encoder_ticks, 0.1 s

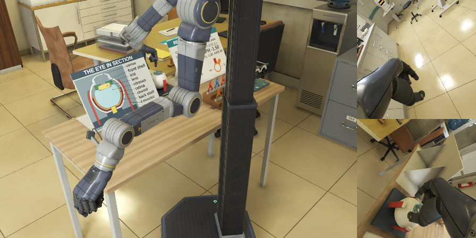R joints 28 49 76 40 -95 -76 81, 247 -600 145, -19 24 -95, -80 -60 1, 25, tips 15 19 125, 15 74 125, 6 44 74, -10 41 66, -21 39 60. L joints 32 14 16 80 0 -57 -7, 425 519 185, 0 0 -100, -74 -67 0, 17, tips 15 -24 125, 15 -69 126, 7 -44 74, -10 -40 66, -21 -39 59. Torso joints 832. Base. Camera 215 1212 891, -5 -85 -52, -100 8 -2
2368,2606,2910,2499,969,1187,2969,25,15,19,125,15,74,125,6,44,74,-10,41,66,-21,39,60,2408,2207,2234,2956,2051,1404,1973,17,15,-24,125,15,-69,126,7,-44,74,-10,-40,66,-21,-39,59,832,0,0,2048

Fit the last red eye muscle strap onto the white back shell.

2256,2603,2944,2706,1033,1205,2877,25,15,19,125,15,74,125,6,44,74,-10,41,65,-21,39,60,2409,2206,2235,2956,2052,1405,1973,17,15,-23,125,15,-69,126,7,-43,73,-10,-40,66,-22,-40,58,832,0,0,2048
